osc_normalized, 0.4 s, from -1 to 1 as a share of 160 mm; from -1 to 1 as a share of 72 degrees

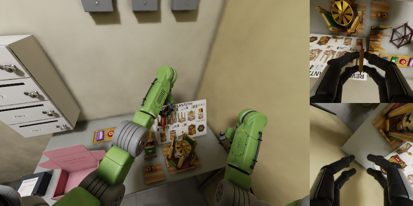R 461 -410 224, 12 -6 -99, 49 87 0, 26, tips 18 -21 147, 18 21 147, -18 20 146, -18 -21 146. L 589 -43 334, 0 1 -100, -30 95 1, 4, tips 19 10 145, 18 -10 146, -18 -11 146, -18 9 146. Base. Camera 118 0 842, 74 2 -67, 2 -100 0

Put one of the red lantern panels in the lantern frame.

[0.000, 0.000, 0.000, 0.000, 0.000, 0.000, 0.59, 0.000, 0.000, 0.000, 0.000, 0.000, 0.000, 0.000, 0.000, 0.000, 0.000, 0.000, 0.000, -0.085, -0.241, 0.001, 0.000, -0.005, -0.394, 1.00, 0.000, 0.000, 0.000, 0.000, 0.000, 0.000, 0.000, 0.000, 0.000, 0.000, 0.000, 0.000, 0.000, 0.000, 0.000]
